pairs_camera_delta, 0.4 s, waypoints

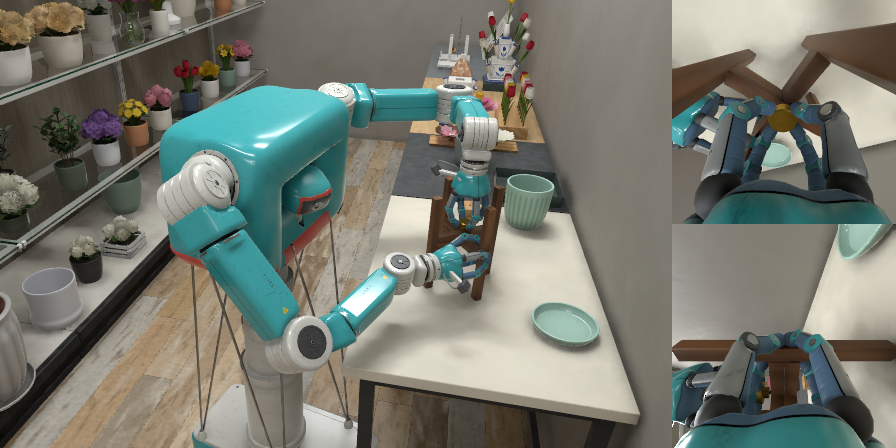R 329 72 1208, 94 -15 31, -26 30 92, 25, tips 0 -7 121, 7 0 123, 0 32 122, -31 0 122. L 301 -7 1263, -2 87 49, -18 -48 86, 25, tips 0 19 123, 20 0 123, 0 -20 123, -18 0 123. Base. Camera 763, 1 -88 -48

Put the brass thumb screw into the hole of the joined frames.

R: position x=+0 y=+0 z=+0 rotation rx=-0.2 ry=-0.2 rz=+0.1 grip=-15 thumb thumb_x=+2 thumb_y=+19 thumb_z=-14 index index_x=-32 index_y=+6 index_z=-27 middle middle_x=+4 middle_y=-40 middle_z=-25 ring ring_x=+39 ring_y=+7 ring_z=-25 | L: position x=+0 y=+0 z=-1 rotation rx=+0.4 ry=-26.8 rz=-14.6 grip=+9 thumb thumb_x=+0 thumb_y=+5 thumb_z=-1 index index_x=+4 index_y=+0 index_z=+0 middle middle_x=+0 middle_y=-5 middle_z=-1 ring ring_x=-4 ring_y=+0 ring_z=+0 | base forward=+0 left=+0 turn_left=+0.0
